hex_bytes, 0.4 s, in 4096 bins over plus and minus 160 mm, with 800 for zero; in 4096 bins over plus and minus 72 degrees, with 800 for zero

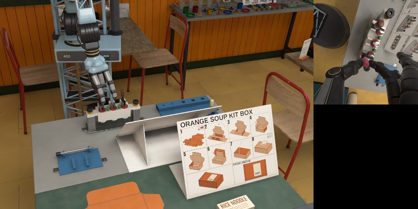R -246 794 1310, 9 99 -7, 60 -11 -79, 11, tips 0 -19 175, 30 95 176, 0 16 177, -30 95 176. Base. Camera 1786, 2 55 83, 100 -3 0

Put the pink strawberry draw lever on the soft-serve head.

8017FC86F800800800FFD800800800800800800800800800800800800800800800
